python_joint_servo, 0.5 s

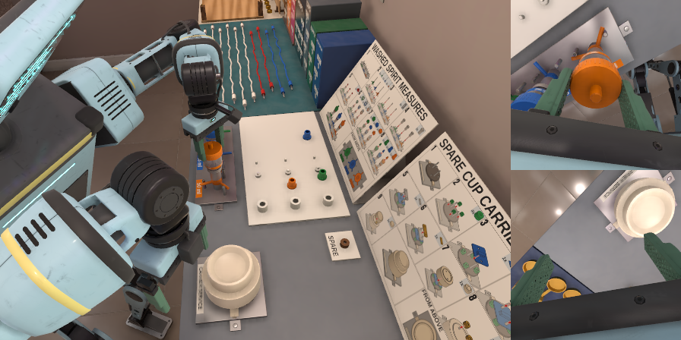R joints 141 14 -90 85 -69 97 -108, 497 -22 237, 0 0 -100, 0 100 0, 110. L joints -36 99 82 137 105 -98 -139, 334 337 149, -1 0 -100, -27 -96 0, 56. Torso joints 374. Base. Camera 737 -219 755, -31 63 -71, 91 41 -4
right.servo_j([2.463, 0.243, -1.574, 1.482, -1.211, 1.688, -1.881])
right.gripper.move(0.110)
left.servo_j([-0.637, 1.728, 1.438, 2.394, 1.831, -1.715, -2.419])
left.gripper.move(0.056)
torso.move(0.374)
base.move(0.000, 0.000, 0.000)

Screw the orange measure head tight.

left.servo_j([-0.670, 1.728, 1.472, 2.392, 1.830, -1.721, -2.704])
left.gripper.move(0.066)
